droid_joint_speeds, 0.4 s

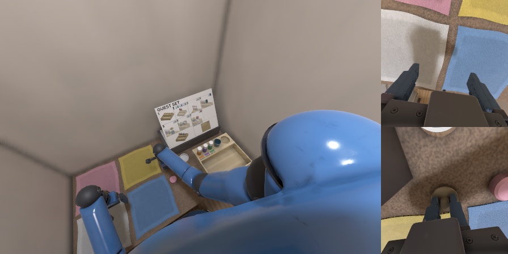R joints -19 17 68 0 -84 109, 508 -67 28, 0 0 -100, -100 -1 0, 22. L joints 4 -8 119 0 -111 -4, 377 237 147, 0 0 -100, 1 -100 0, 94. Torso joints 810. Base. Camera 97 -37 911, 55 -31 -78, -49 -87 0

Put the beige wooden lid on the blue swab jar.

[0.00, 0.00, -0.01, 0.00, 0.01, 0.00, 0.90, 0.00, 0.00, 0.00, 0.00, 0.00, 0.00, 0.00, 0.000, 0.000, 0.000, 0.000]
